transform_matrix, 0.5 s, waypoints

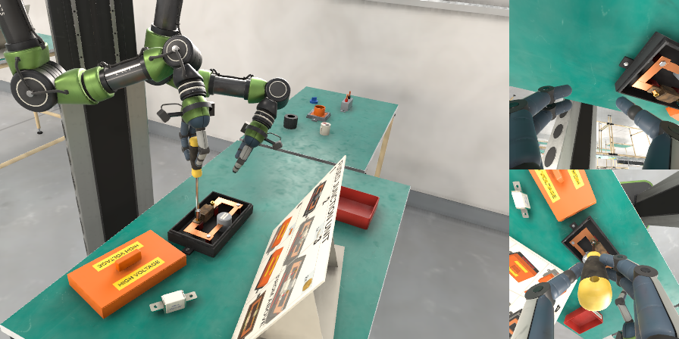R 341 127 225, 0 -1 -100, -100 -2 0, 22, tips 0 -21 145, 12 16 146, -12 20 145. L 216 311 102, -26 -31 -91, 78 -63 0, 60, tips 0 39 137, 12 -38 139, -12 -38 139. Base. Camera 1154 -188 685, -75 44 -49, 48 87 6
right matrix: 0.021 -1.000 -0.002 0.341 -1.000 -0.021 -0.009 0.127 0.009 0.003 -1.000 0.225; gripper: 0.022; thumb: 0.000 -0.021 0.145; index: 0.012 0.016 0.146; middle: -0.012 0.020 0.145
left matrix: 0.575 0.777 -0.257 0.216 0.711 -0.630 -0.313 0.311 -0.405 -0.003 -0.914 0.102; gripper: 0.060; thumb: 0.000 0.039 0.137; index: 0.012 -0.038 0.139; middle: -0.012 -0.038 0.139
base: 0.000 0.000 0.000

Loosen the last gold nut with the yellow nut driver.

right matrix: 0.660 -0.751 0.011 0.345 -0.751 -0.660 0.006 0.127 0.003 -0.012 -1.000 0.221; gripper: 0.007; thumb: 0.000 0.005 0.134; index: 0.012 -0.006 0.136; middle: -0.012 -0.005 0.134
left matrix: 0.575 0.777 -0.257 0.217 0.711 -0.630 -0.313 0.311 -0.405 -0.003 -0.914 0.102; gripper: 0.059
